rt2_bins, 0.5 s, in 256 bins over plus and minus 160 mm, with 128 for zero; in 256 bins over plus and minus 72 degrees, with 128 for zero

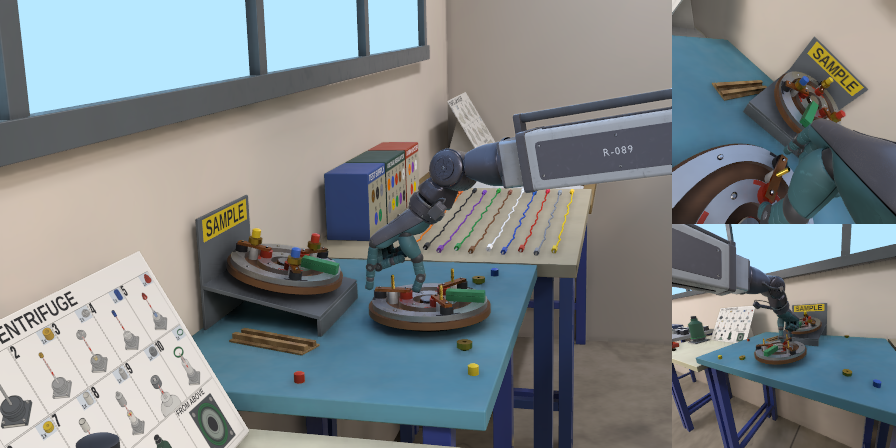R 629 -135 915, 0 -1 -100, 100 -1 0, 42, tips 15 4 122, 15 89 122, 7 33 72, -8 28 66, -17 31 57. Base. Camera 273 1432 1369, 27 -94 -21, -96 -27 -4

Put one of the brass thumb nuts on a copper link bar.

0 129 124 137 129 128 127 134 128 131 128 128 127 129 127 130 134 127 130 136 127 129 137 128 128 128
